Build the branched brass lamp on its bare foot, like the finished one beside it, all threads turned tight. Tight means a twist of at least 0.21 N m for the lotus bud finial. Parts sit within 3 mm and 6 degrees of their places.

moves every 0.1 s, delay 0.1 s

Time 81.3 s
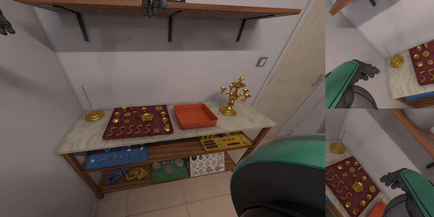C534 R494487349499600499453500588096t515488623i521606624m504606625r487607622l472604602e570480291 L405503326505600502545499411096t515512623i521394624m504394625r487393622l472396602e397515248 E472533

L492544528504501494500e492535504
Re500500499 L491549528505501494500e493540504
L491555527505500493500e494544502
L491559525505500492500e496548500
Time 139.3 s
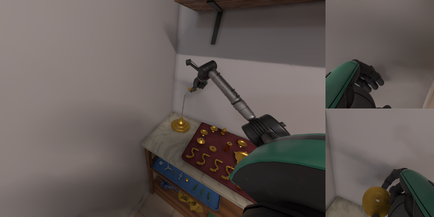C534 R548578417471593522553497584033t515517608i515584615m507545563r490543556l478542551e583569314 L420657259498600495542496410039t515480624i521426625m504426626r488425622l472424609e457599160 E472533

R476502488499500505500t501513494
R481501491499500504500
R489502495
R496504498
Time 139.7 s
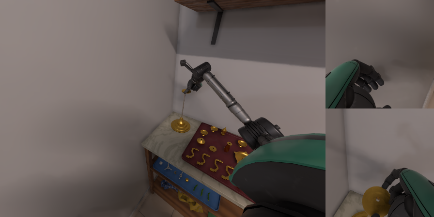C534 R538579412465591521554501584032t516518608i515585615m507545563r490543556l478542551e581572314 L420658259498600495542496410039t515480624i521426625m504426626r488425622l472424609e458599160 E472533

R500505499
R501505500
R501506500
R500507501e504500498
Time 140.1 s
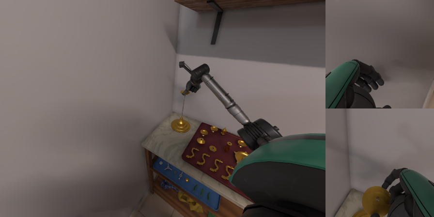C534 R537581412465591521554502584032t517518608i515585615m507545563r490543556l478542551e581573314 L420658259498600495542496410039t515480624i521426625m504426626r488425622l472424609e458599160 E472533

R500505501
hold
hold
hold
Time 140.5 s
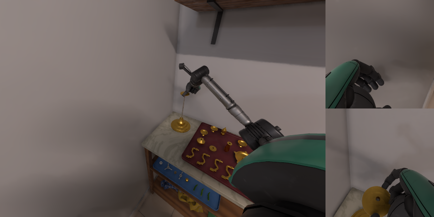C534 R537583411465591521554502584032t517518608i515585615m507545563r490543556l478542551e582572313 L420657259498600495542496410039t515480624i521426625m504426626r488425622l472424609e458599160 E472533

R500510500
R500522500
R500528501
R500528501
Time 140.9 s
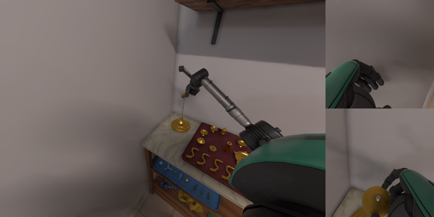C534 R537587411465591521554502584032t517518608i515585615m507545563r490543556l478542551e583574312 L420657259498600495542496410039t515480624i521426625m504426626r488425622l472424609e458599160 E472533

R500528500
R500528501
R500527501
R500527500
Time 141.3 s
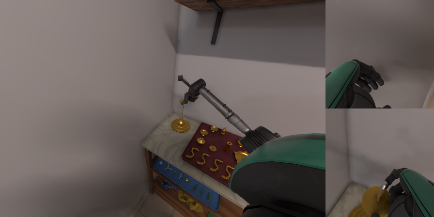C534 R537599411465591520554502584032t517518608i515585615m507545563r490543556l478542551e583578309 L420657259498600495542496410039t515480624i521426625m504426626r488425622l472424609e458599160 E472533

R500528500
R500528500
R500527500t498513494i502480497
R500527500
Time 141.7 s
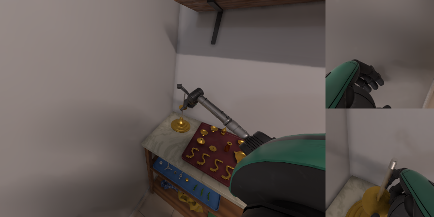C534 R537611411465591520554502584032t517518608i515585615m507545563r490543556l478542551e583581307 L420657259498600495542496410039t515480624i521426625m504426626r488425622l472424609e458599160 E472533

R500528500
R500527501
R500526500e498504497
R501525500
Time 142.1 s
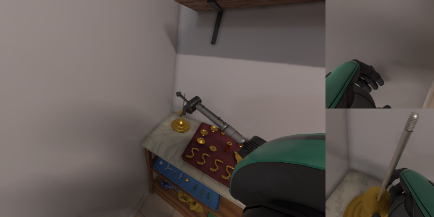C534 R537623412465591521554502584032t515518608i514585615m507545563r490543556l478542551e581585305 L420657259498600495542496410039t515480624i521426625m504426626r488425622l472424609e458599160 E472533

R501519501
R501513501
R501509500
R500507501
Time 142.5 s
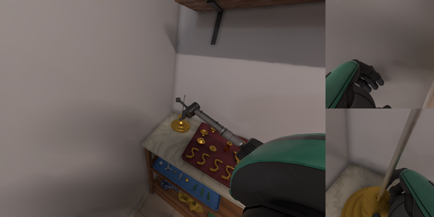C534 R537632412465591521554502584032t515519608i514586616m507545563r490543556l478542551e580587304 L420657259498600495542496410039t515480624i521426625m504426626r488425622l472424609e458599160 E472533

R500504501
hold
hold
R501504501t499509497i502484498
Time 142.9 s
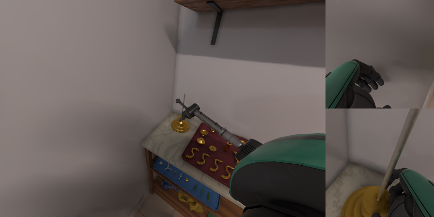C534 R537633412465591521554501584032t516519608i515586616m507545563r490543556l478542551e580587304 L420657259498600495542496410039t515480624i521426625m504426626r488425622l472424609e458599160 E472533

Rt500503499i501494500
Rt500499500i500500501
R500504501i500501502
R499503501500499500500t499498501i500502504
R500502500t499497503i500503505
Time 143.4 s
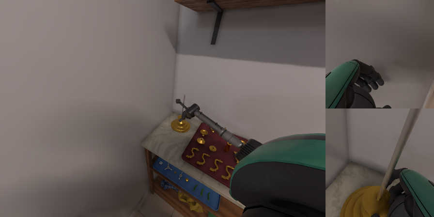C534 R537634412465591521554501584035t517517608i515587617m507545563r490543556l478542551e580587304 L420657259498600495542496410039t515480624i521426625m504426626r488425622l472424609e458599160 E472533

Rt498497504
Rt498497503i500499499
R500498500i500497496
R504491496t500496505i500497496m500499504r500498502l500499501
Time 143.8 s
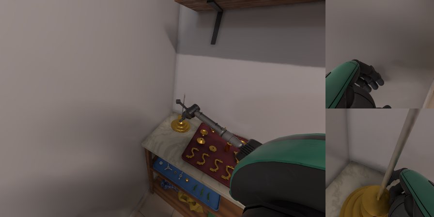C534 R537634412465591521553501585039t515513612i515588620m507545563r490543556l478542551e580587304 L420657259498600495542496410039t515480624i521426625m504426626r488425622l472424609e458599160 E472533

R510483492i500498498m500499506r500498506l501498505
R517481484m500500506
R522482477i500499500m500499505r500500504
R524484474499500500500i500499500m500499505r500501503l500500503
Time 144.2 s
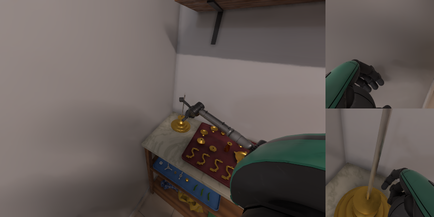C534 R542628407465591521553501585041t515509616i515586617m507545569r490540561l479540556e586585301 L420657259498600495542496410039t515480624i521426625m504426626r488425622l472424609e458599160 E472533

R522485475r500500502l500500502
R518488480r500500502l500500502
R513492485m500500501r500500502l500500502
R507496492r500500502e511490494
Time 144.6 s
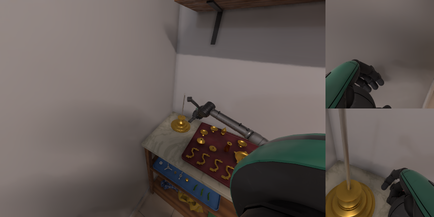C534 R551622398465591521553501585040t515509617i515585617m507543573r490541564l478539558e599579294 L420657259498600495542496410039t515480624i521426625m504426626r488425622l472424609e458599160 E472533

R502498497
hold
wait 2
Rt501497502i501503503m499500505
Rt501491506i503510507m499502521
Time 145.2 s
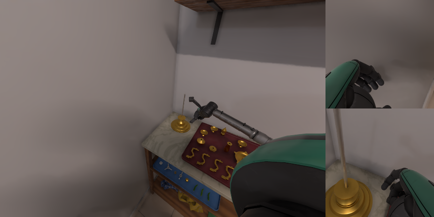C534 R552621396465591521553501585040t515509617i515585617m507543574r490541566l478540559e601577292 L420658259498600495542496410039t515480624i521426625m504426626r488425622l472424609e458599160 E472533

Rt501485507i505514507m498523542
Rt500484504i506513504m500555543
Rt500490501i506506501m501553526
Rt499494499i504504499m502537507
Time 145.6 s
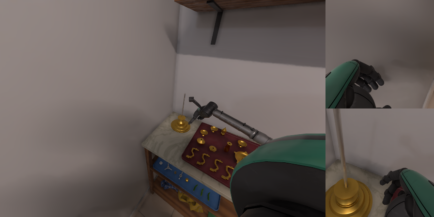C534 R552622396465591520553502585076t516494624i520601625m504568619r490541566l478540559e601577292 L420658259498600495542496410039t515480624i521426625m504426626r488425622l472424609e458599160 E472533

Ri502503499m501516500
hold
R501500499t500503501i500494501m500497500
R503503492500502500500t500509501i500487501m500490499
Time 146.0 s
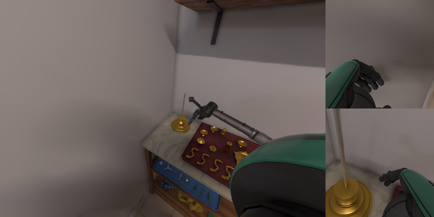C534 R552622396465591521553502585096t515488623i524606624m506606626r490541566l478540559e601577292 L420658259498600495542496410039t515480624i521426625m504426626r488425622l472424609e458599160 E472533

R506507483500505499500t500511501i500485501m500489500
R509511474499507499500t500512500i500489500m500488500
R511513469499509499500t500510500i500495500m500495500
R512514467499510498500t500505500i500498500m500495500
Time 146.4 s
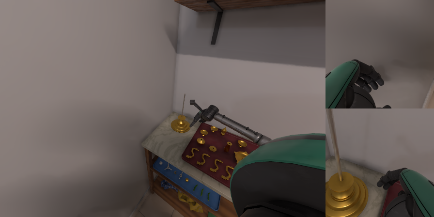C534 R555624390467592522559501581076t515500624i524589625m506593625r490541566l478540559e604577287 L420658259498600495542496410039t515480624i521426625m504426626r488425622l472424609e458599160 E472533

R512515466499510498500t500504500i500498500m500498500
R512515466498510498500t500509500i500495500m500495500r500500498l501500498e507504476
R512515467498510498500t500502500i500499500m500499500r500499500l501500500e506503477
R511514470499508498500t500498500i500502500e504504478
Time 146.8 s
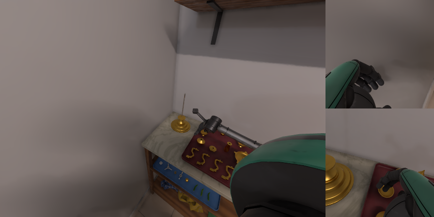C534 R560630377472593525569501573066t515506624i524586625m506589625r490541566l478540559e608579277 L420658259498600495542496410039t515480624i521426625m504426626r488425622l472424609e458599160 E472533

R510512473499507499500m500501500r500500501e502505479
R508509479499506499500e501504484
R506507485499505499500e500502489
R503504492
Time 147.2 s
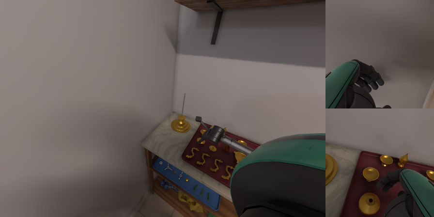C534 R565636364478594527577500563066t515507624i524587625m506588625r490540566l479540559e609581268 L420657259498600495542496410039t515480624i521426625m504426626r488425622l472424609e458599160 E472533

hold
hold
hold
R499507509
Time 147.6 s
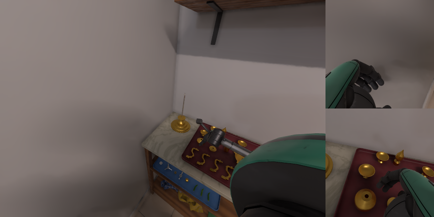C534 R566637362479594527579500562066t515506624i524587625m506588625r490540566l479540559e609581266 L420658259498600495542496410039t515480624i521426625m504426626r488425622l472424609e458599160 E472533

R498515517
R497517518
R498516513
R499515506
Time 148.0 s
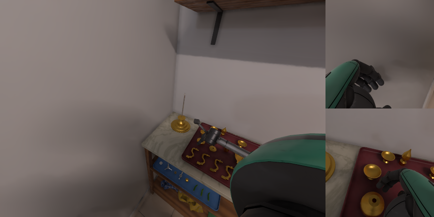C534 R565642367479594527579500562066t515506624i524587625m506588625r490540566l479540559e606584271 L420658259498600495542496410039t515480624i521426625m504426626r488425622l472424609e458599160 E472533

R500512502
R500506500e500501502
hold
hold
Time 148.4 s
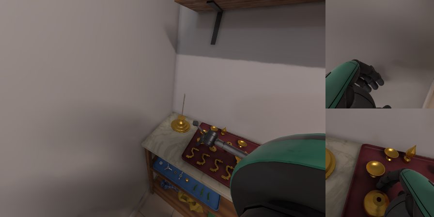C534 R565647369479594527579500562066t515506624i524587625m506588625r490540566l479540559e604585272 L420657259498600495542496410039t515480624i521426625m504426626r488425622l472424609e458599160 E472533

hold
R500500500
hold
Rt500505500i500495500m500495500
hold
Rt500505500i500495500m500495500
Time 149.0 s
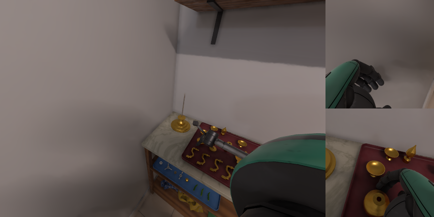C534 R565647369479594527579500562061t515509624i524584625m506585625r490540566l479540559e605585272 L420657259498600495542496410039t515480624i521426625m504426626r488425622l472424609e458599160 E472533

Rt500504500i500495500m500495500
Rt500504500i500495500m500495500
Rt500504500i500495500m500495500
Rt500504500i500495500m500495500
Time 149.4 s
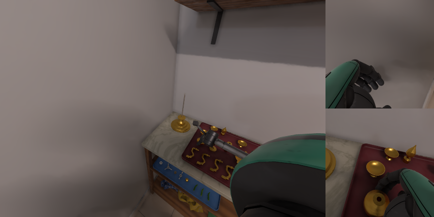C534 R565647369479594527579500562050t515514624i524578625m506579625r490540566l479540559e605585272 L420657259498600495542496410039t515480624i521426625m504426626r488425622l472424609e458599160 E472533

Rt500499500i500499500m500495500
Rt500506499i500497499m500497499
Rt501521496i499490498m500492497r500500498l500500498
Rt503535491i498484497m500486495r500500497
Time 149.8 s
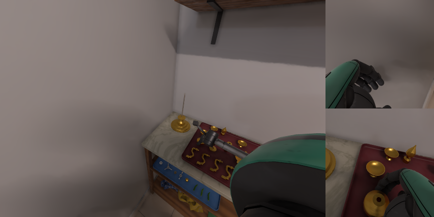C534 R565647369479594527579500562048t515514624i524577625m506576626r490540566l479540559e605585272 L420657259498600495542496410039t515480624i521426625m504426626r488425622l472424609e458599160 E472533

Rt503538488i498481496m500483494l500500497
Rt503538488i498479495m500481494r500500497
Rr500500497l501500498
Rt504537488r500500497l501501498
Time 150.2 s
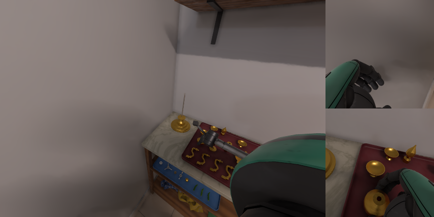C534 R565647369479594527579500562043t515517624i524576625m506575625r490540562l479540556e605585272 L420657259498600495542496410039t515480624i521426625m504426626r488425622l472424609e458599160 E472533

Rr500500497l500501498
Rt504534490i498480496m499482495l500500498
R500493500t503526494i498484497m500486496r499501497l500500498
R500483500l500500498
